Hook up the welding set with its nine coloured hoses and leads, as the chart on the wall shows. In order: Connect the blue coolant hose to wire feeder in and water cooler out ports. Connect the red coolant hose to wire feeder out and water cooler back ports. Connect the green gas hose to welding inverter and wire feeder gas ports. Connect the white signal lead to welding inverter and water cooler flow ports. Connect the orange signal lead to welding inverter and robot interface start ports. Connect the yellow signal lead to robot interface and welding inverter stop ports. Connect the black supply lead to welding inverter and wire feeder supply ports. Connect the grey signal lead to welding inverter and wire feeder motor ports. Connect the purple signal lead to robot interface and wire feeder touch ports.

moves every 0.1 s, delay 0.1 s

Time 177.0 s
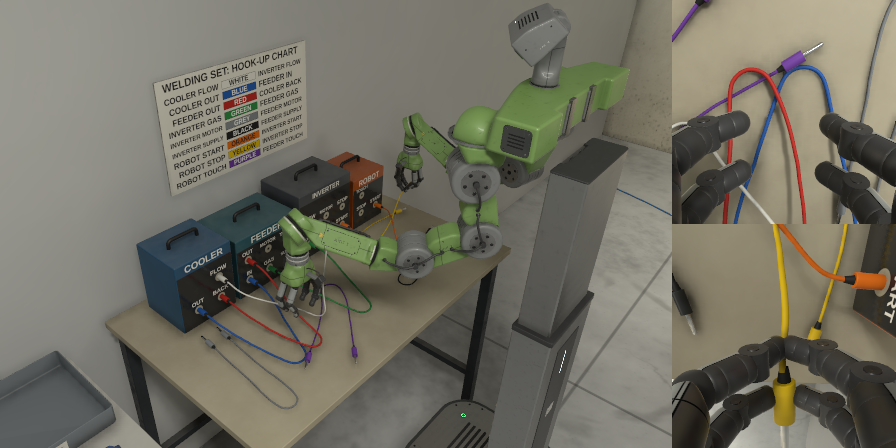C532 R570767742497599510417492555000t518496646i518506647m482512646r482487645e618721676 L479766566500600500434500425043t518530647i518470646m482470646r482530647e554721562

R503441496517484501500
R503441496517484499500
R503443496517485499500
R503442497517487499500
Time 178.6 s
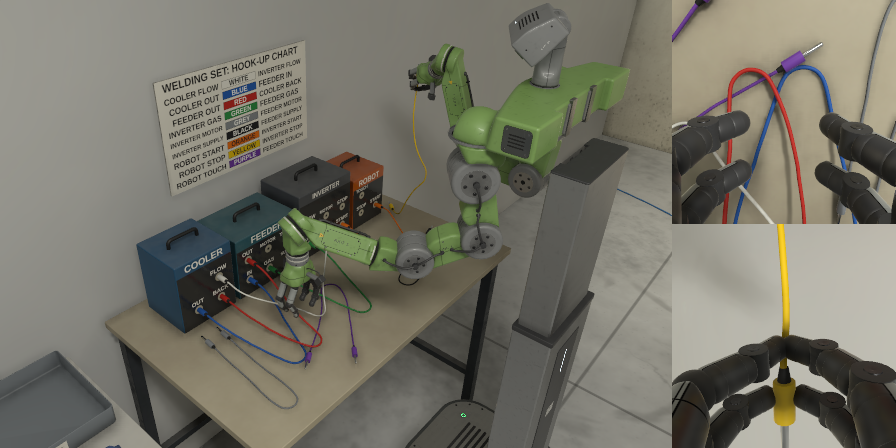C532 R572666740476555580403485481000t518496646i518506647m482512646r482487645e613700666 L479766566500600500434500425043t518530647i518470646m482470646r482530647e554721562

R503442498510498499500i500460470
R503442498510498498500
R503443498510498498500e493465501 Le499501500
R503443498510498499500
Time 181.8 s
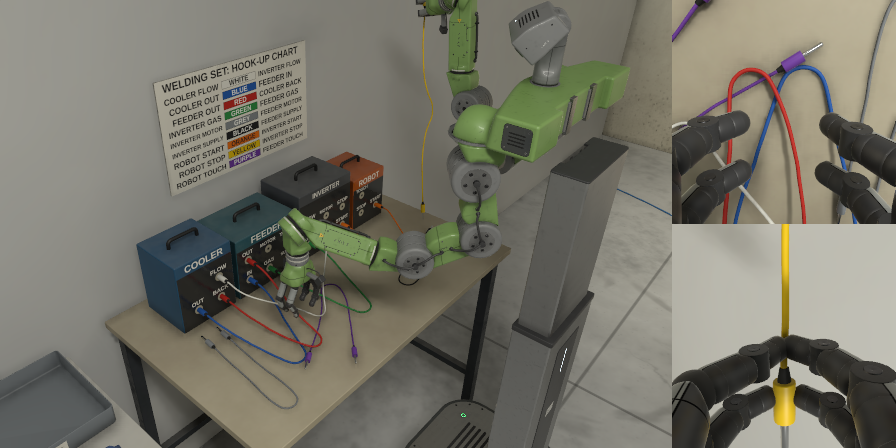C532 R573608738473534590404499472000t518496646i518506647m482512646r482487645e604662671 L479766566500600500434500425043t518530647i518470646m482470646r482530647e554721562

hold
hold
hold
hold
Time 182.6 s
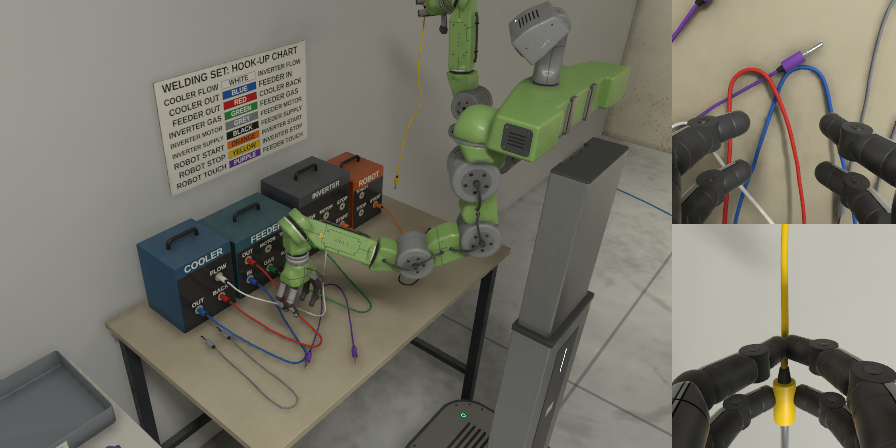C532 R573608739473534590404499472000t518496646i518506647m482512646r482487645e604662671 L479766566500600500434500425043t518530647i518470646m482470646r482530647e554721562

hold
hold
hold
hold
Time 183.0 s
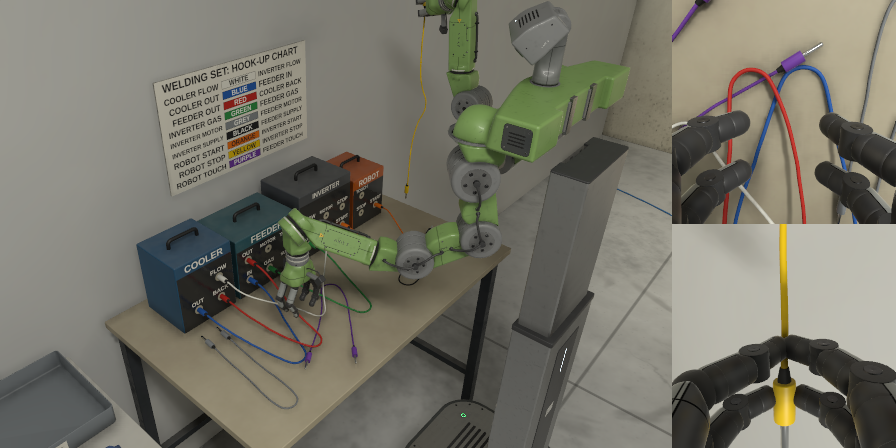C532 R573608738473534590404499472000t518496646i518506647m482512646r482487645e604662671 L479766566500600500434500425043t518530647i518470646m482470646r482530647e554721562

hold
hold
hold
hold
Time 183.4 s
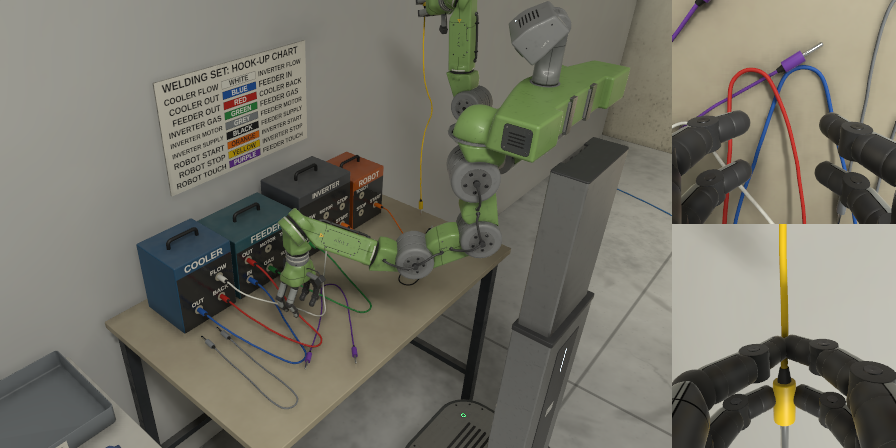C532 R573608738473534590404499472000t518496646i518506647m482512646r482487645e604662671 L479766566500600500434500425043t518530647i518470646m482470646r482530647e554721562

hold
hold
hold
hold
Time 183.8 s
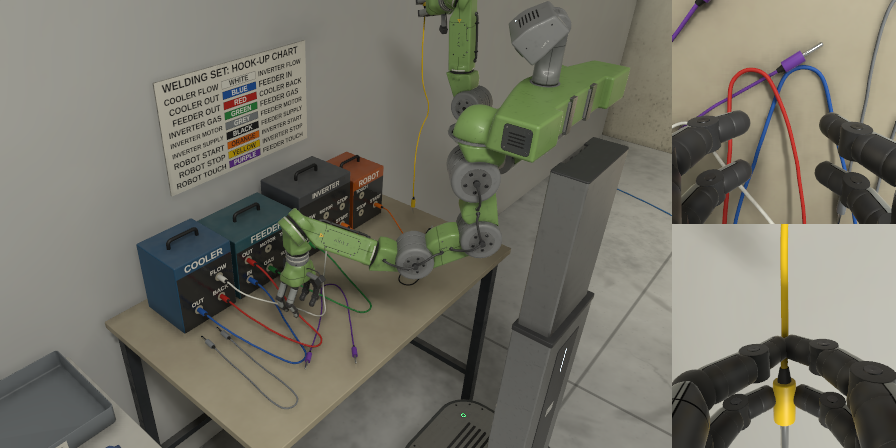C532 R573608738473534590404499472000t518496646i518506647m482512646r482487645e604662671 L479766566500600500434500425043t518530647i518470646m482470646r482530647e554721562

hold
hold
hold
hold
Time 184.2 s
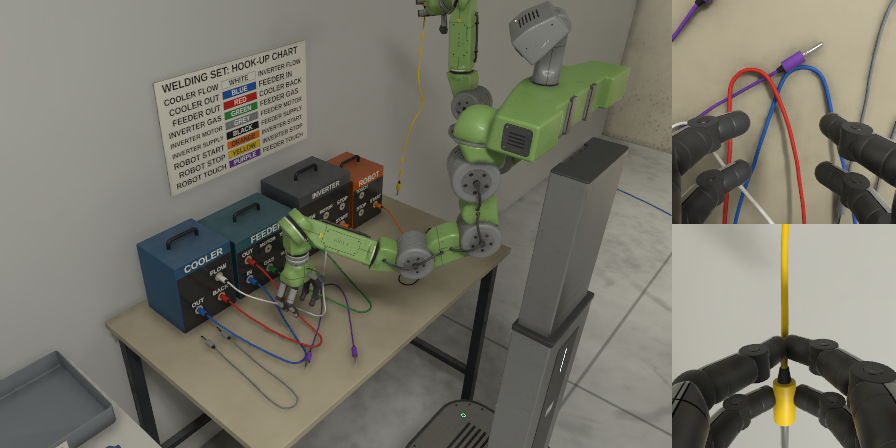C532 R573608738473534590404499472000t518496646i518506647m482512646r482487645e604662671 L479766566500600500434500425043t518530647i518470646m482470646r482530647e554721562

hold
hold
hold
hold
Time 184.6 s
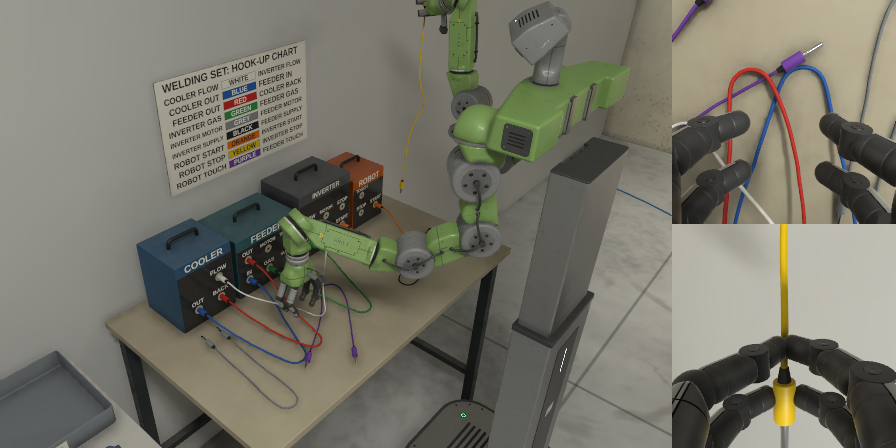C532 R573608738473534590404499472000t518496646i518506647m482512646r482487645e604662671 L479766566500600500434500425043t518530647i518470646m482470646r482530647e554721562

hold
hold
hold
hold
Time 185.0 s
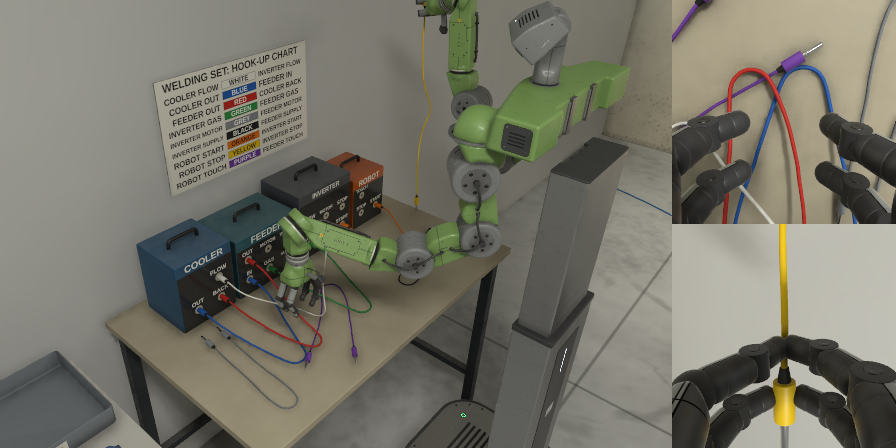C532 R573608738473534590404499472000t518496646i518506647m482512646r482487645e604662671 L479766566500600500434500425043t518530647i518470646m482470646r482530647e554721562

hold
hold
hold
hold
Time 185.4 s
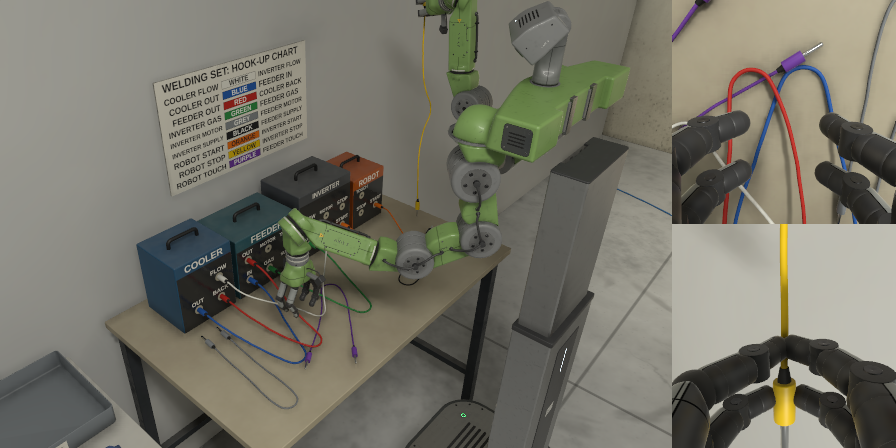C532 R573608738473534590404499472000t518496646i518506647m482512646r482487645e604662671 L479766566500600500434500425043t518530647i518470646m482470646r482530647e554721562

R498500488500497499500
R494500474500494499500
R489499461500492499500e491503482
R487498453500490499500e487503479
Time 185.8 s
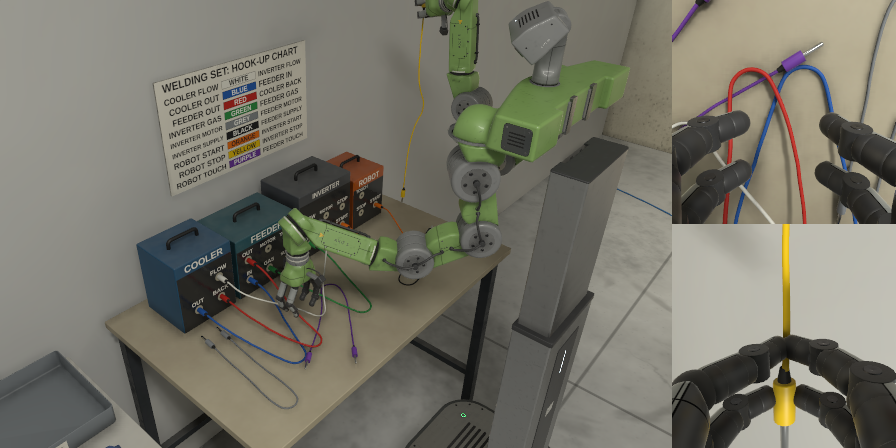C532 R571608734470534589405500468000t518496646i518506647m482512646r482487645e603662668 L479766566500600500434500425043t518530647i518470646m482470646r482530647e554721562

R485499450500489500500e487503476
R485499450500488500500t500527482e489502474 Le499497500
R485500450499487500500e490501473
R486501451499487500500e492502472
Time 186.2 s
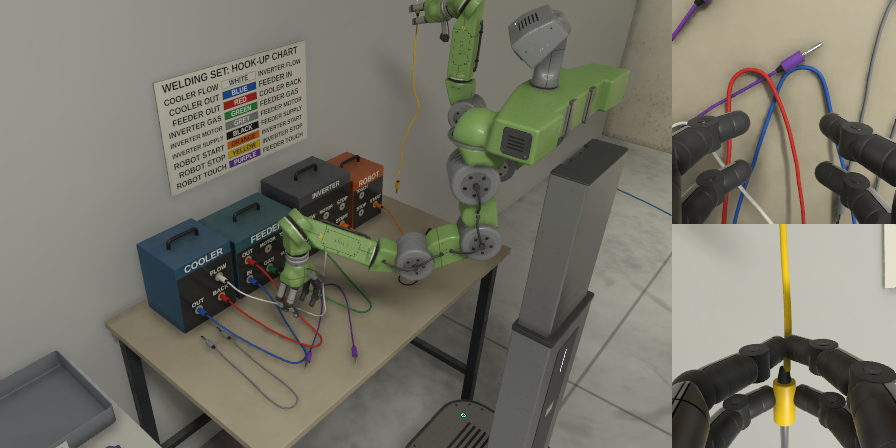C532 R564608713456534583412501453000t518496646i518506647m482512646r482487645e598664657 L479766565500600500434500425043t518530647i518470646m482470646r482530647e554721562

R486506453499488500500e493506472 Le499500500
R486509454499488501500
R486513455499487501500
R487517458499487500500
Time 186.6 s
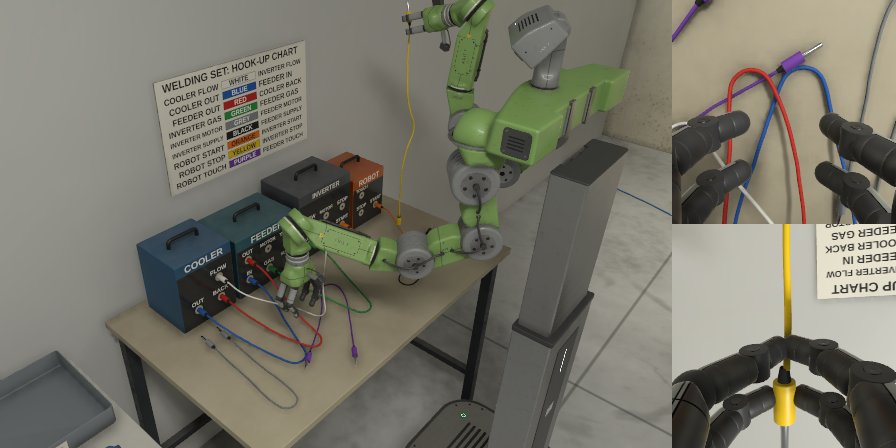C532 R556611692441534574422500438000t518496646i518506647m482512646r482487645e595666645 L479766565500600500434500425043t518530647i518470646m482470646r482530647e554721562

R488520460499488500500
R489521460500488500500
R488520460499488499500
R487518458498488498500
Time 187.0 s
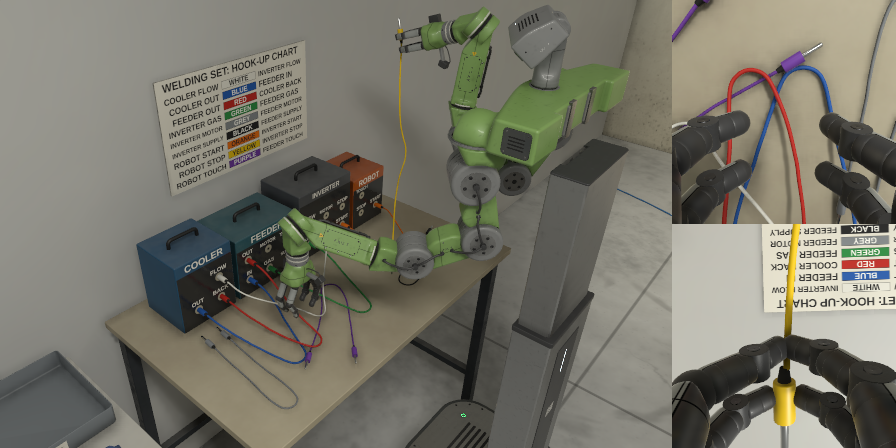C532 R549619673429533562434500425000t518497646i518506647m482512646r482487645e596675634 L479766565500600500434500425043t518530647i518470646m482470646r482530647e554721562

R486516456498488498500
R485514454498487499500
R485512453498486499500
R485512453498487498500
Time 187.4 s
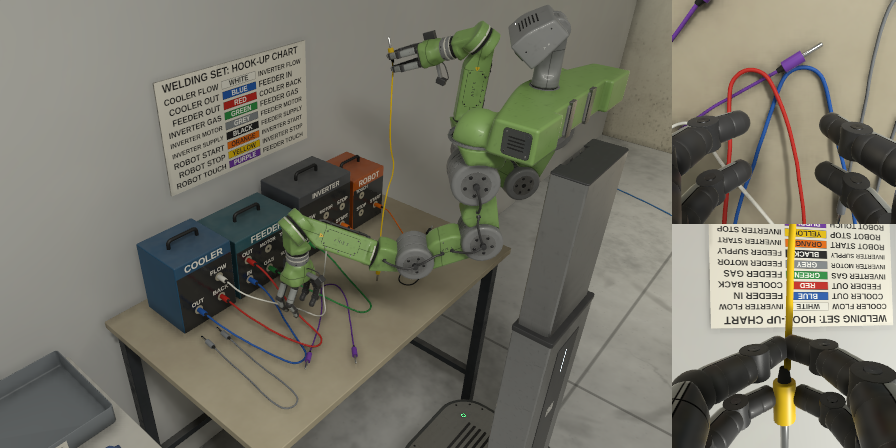C532 R542626654420536547449499414000t518497646i518506647m482512646r482487645e597680625 L479766565500600500434500425043t518530647i518470646m482470646r482530647e554721562

R486512453498487498500
R486512453499487499500
R485512453500487499500
R486513455500488498500
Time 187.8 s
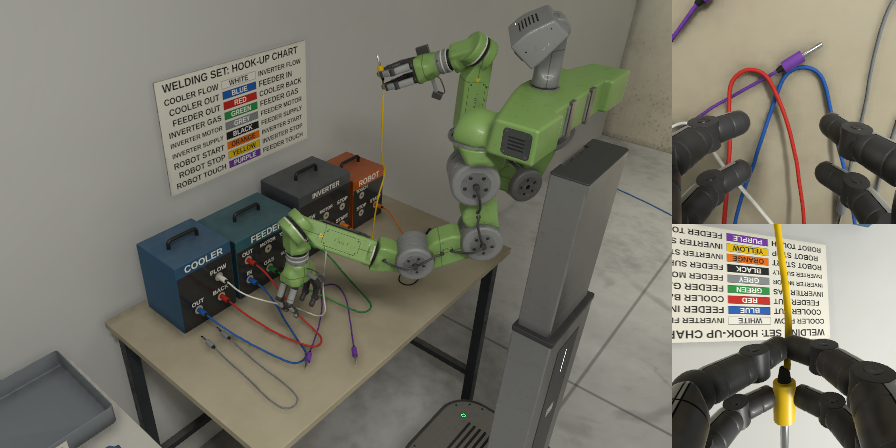C532 R534632633413539531466499406000t518497646i518506647m482512646r482487645e597683616 L479766565500600500434500425043t518530647i518470646m482470646r482530647e554721562

R492522469500492496500
R499533487499496495500
R507538510499501495500
R515539530500505494500
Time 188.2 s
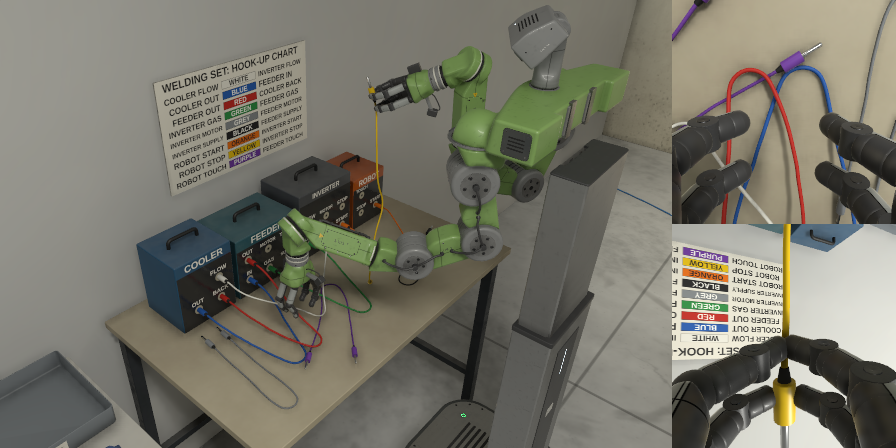C532 R529642619412544520477500403000t518497646i518506647m482512646r482487645e598690612 L478766565500600500434500425043t518530647i518470646m482470646r482530647e554721562

R520536540501507493500
R522534541502508493500
R523532541503509493500
R523531541503509493500
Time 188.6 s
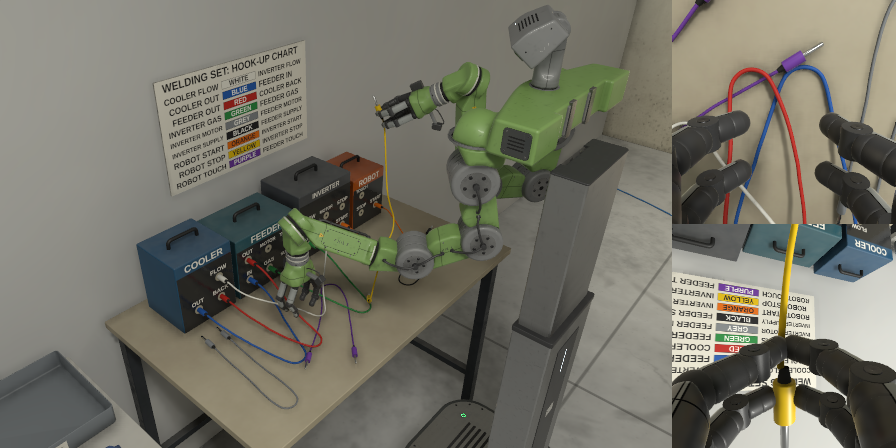C532 R537658634418551528469503405000t518497646i518506647m482512646r482487645e606701621 L479766566500600500434500425043t518530647i518470646m482470646r482530647e554721562

R523531541503509493500
R523531542504509493500e529515520
R523530543504509492500e530513519
R523531543503509492500
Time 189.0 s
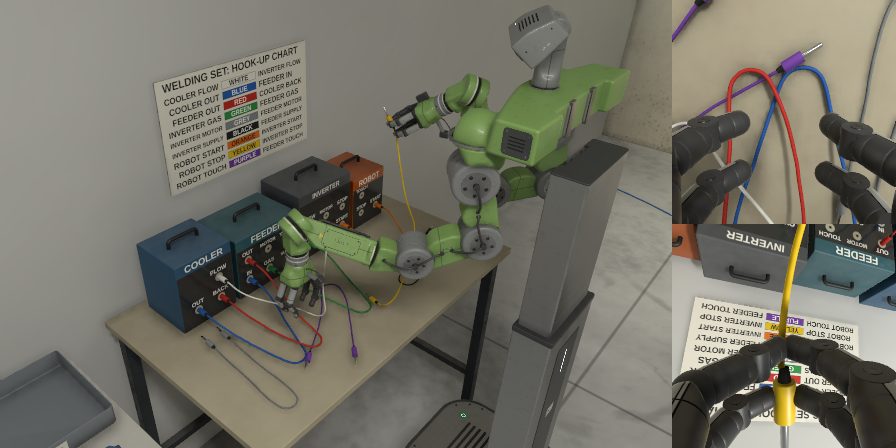C532 R547672652428556540458511410000t518497646i518506647m482512646r482487645e617709630 L479766565500600500434500425043t518530647i518470646m482470646r482530647e554721562

R523531543503509492500
R522531542502509491500 L501499502500499500500
R522532542500509489500e519508511 L501500510500491500500
R522532542498509487500e519501510 L502500521500482500500e501498503
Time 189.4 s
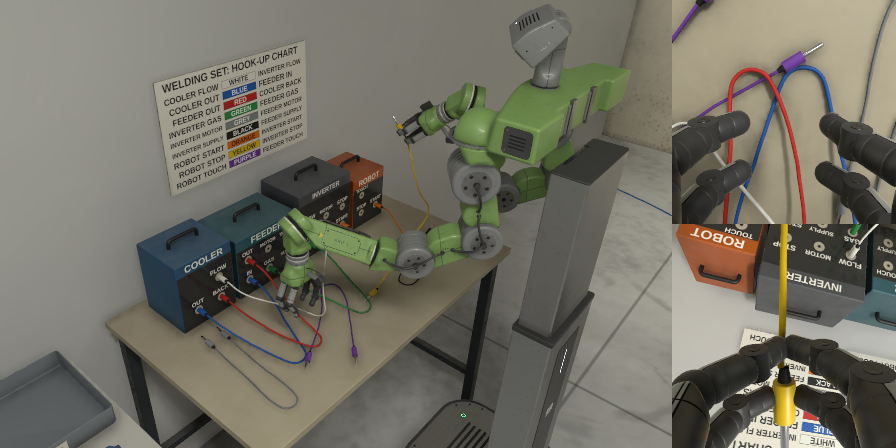C532 R557686670440563550449519416000t518497646i518506647m482512646r482487645e626716636 L479766566500600500434500425043t518530647i518470646m482470646r482530647e554721562

R522532542496508487500 L504499533500472500500
R522533542494508487500 L505499543500464500500
R522533542493508487500 L504499548500460501500
R522532541492507488500 L504499548500459501500
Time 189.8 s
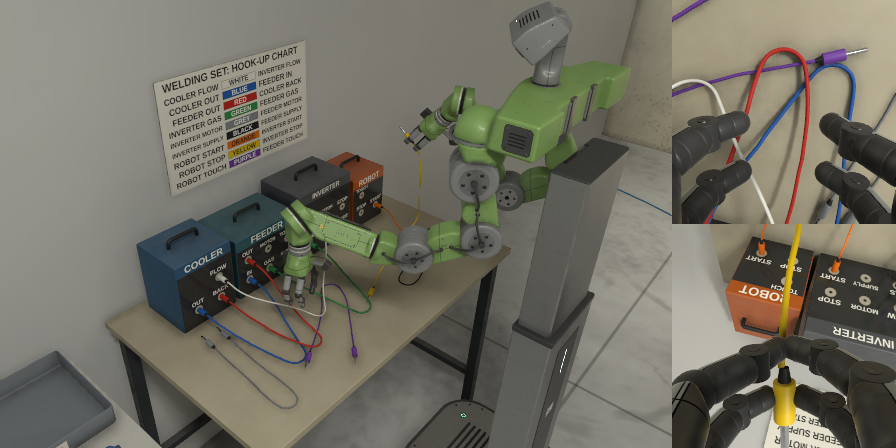C532 R566700688459575552444524421000t518497646i518506647m482512646r482487645e632717641 L480766579500600500468500405043t518530647i518470646m482470646r482530647e554718566

R522533541491507489500 L504500548500458500500
R521533540490507490500 L504500547501458500500
R521534540490507491500 L504499547501459500500
R521534540490507492500 L504499547501459500500
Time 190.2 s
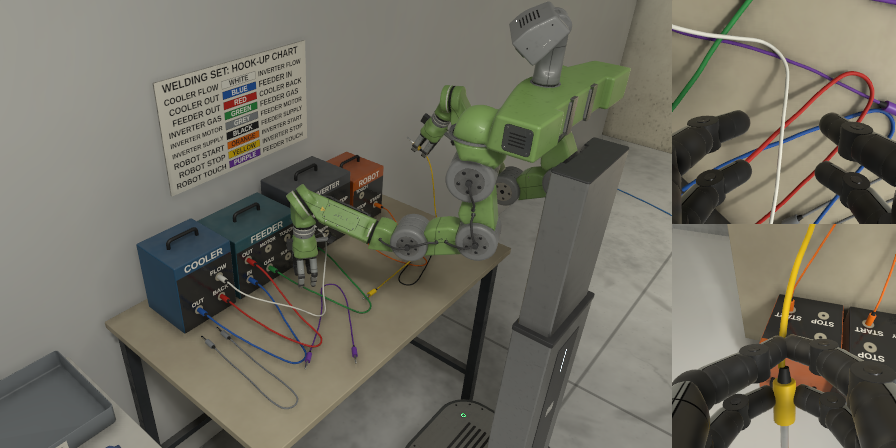C532 R576716706478588543440523423000t518497646i518506647m482512646r482487645e633716647 L481766600500600499530499405043t518530647i518470646m482470646r482530647e553714573

R522534540489506493500 L504499547501459500500
R521532539489506494500 L503499545500461500500
R517525531491505496500 L503499536501469501500
R512517521494503498500 L503499524501478501500
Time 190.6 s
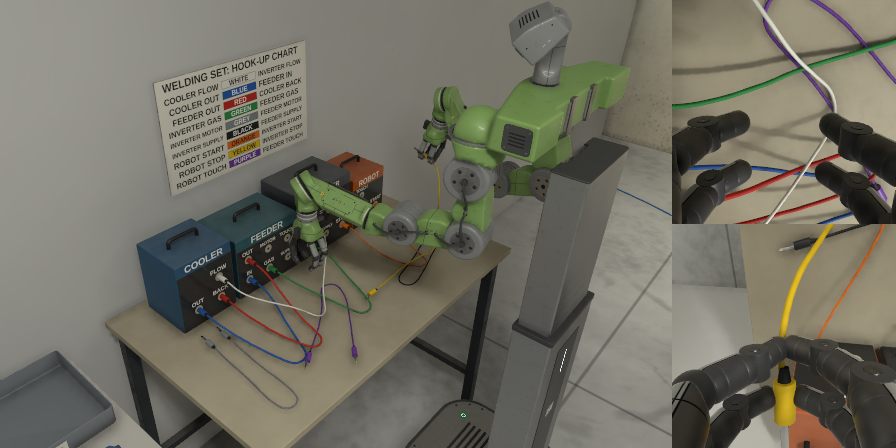C532 R585731723491595528435516426000t518497646i518506647m482512646r482487645e631715657 L483766620501600499579499438043t518530647i518470646m482470646r482530647e549708582

R506508510497501499500 L503499511501489500500
L501499501501497500500
hold
R501498498
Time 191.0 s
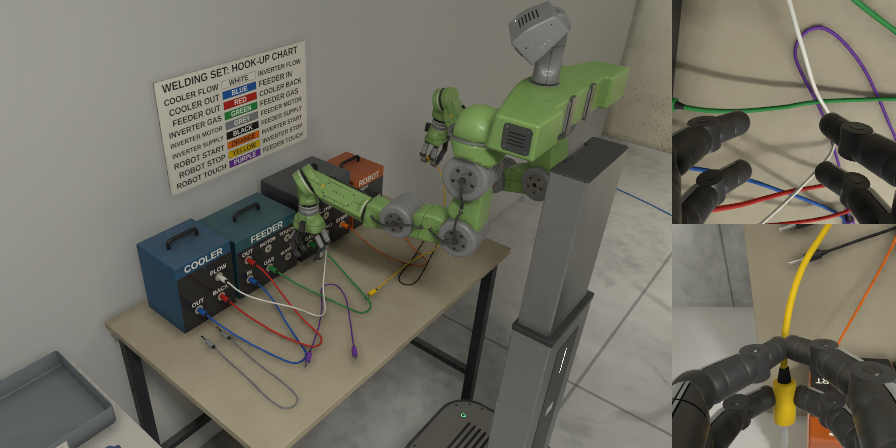C532 R588736729494597522433512426000t518497646i518506647m482512646r482487645e630715661 L483766627500600499589499455043t518530647i518470646m482470646r482530647e548706584

hold
hold
hold
hold
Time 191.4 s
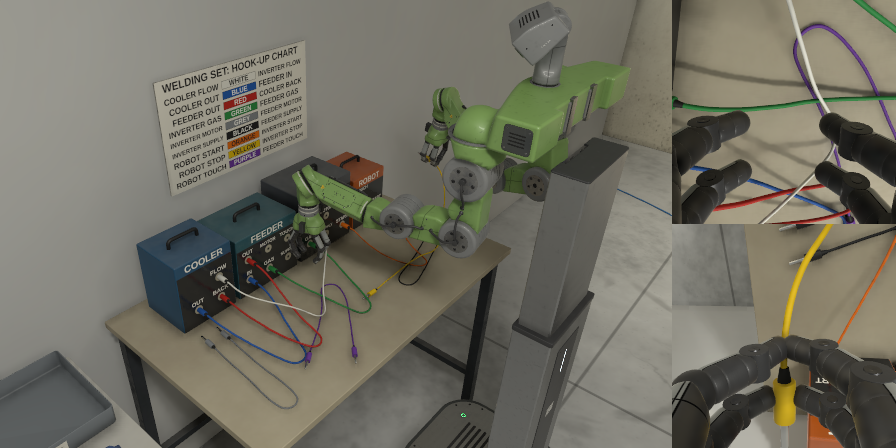C532 R588736729494597523433513427000t518497646i518506647m482512646r482487645e630715661 L483766627500600500589500455043t518530647i518470646m482470646r482530647e548706584

hold
hold
L513500502500501500500
L527501506500503500500
